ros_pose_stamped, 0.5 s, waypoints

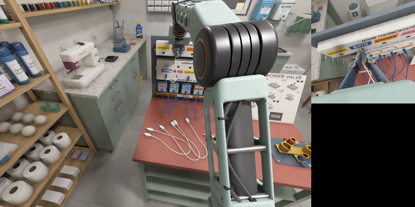R 756 150 384, 68 0 -74, 0 -100 0, 13. Base. Camera 4 149 636, 76 13 -64, 17 -99 0
pose: {position: {x: 0.7563, y: 0.1498, z: 0.3841}, orientation: {x: -0.932, y: 0.002, z: -0.363, w: 0.001}}
gripper: {position: 0.0129}
base: {forward: 0.0000, left: 0.0000, turn_left: 0.000}

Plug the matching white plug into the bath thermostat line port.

pose: {position: {x: 0.7738, y: 0.1511, z: 0.3831}, orientation: {x: -0.931, y: 0.001, z: -0.366, w: 0.002}}
gripper: {position: 0.0001}
base: {forward: -0.0002, left: 0.0000, turn_left: 0.000}
